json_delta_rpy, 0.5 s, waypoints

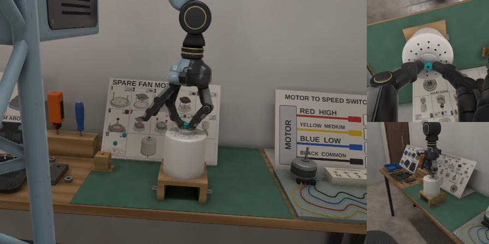R 562 -233 1007, -1 1 -100, 20 98 1, 14, tips 0 -19 176, 30 112 167, 0 18 179, -30 110 168. Base. Camera -286 -278 1285, 95 6 -32, 9 -99 6

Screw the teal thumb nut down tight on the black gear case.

{"arm": {"position": {"x": 0.9, "y": 1.5, "z": -0.4}, "rotation": {"roll": -0.6, "pitch": 0.1, "yaw": -40.6}, "grip": 0.00, "thumb": {"thumb_x": 0.0, "thumb_y": 3.2, "thumb_z": -1.1}, "index": {"index_x": 0.0, "index_y": -0.1, "index_z": 0.1}, "middle": {"middle_x": 0.0, "middle_y": -6.6, "middle_z": -2.9}, "ring": {"ring_x": 0.0, "ring_y": -0.1, "ring_z": 0.1}}}
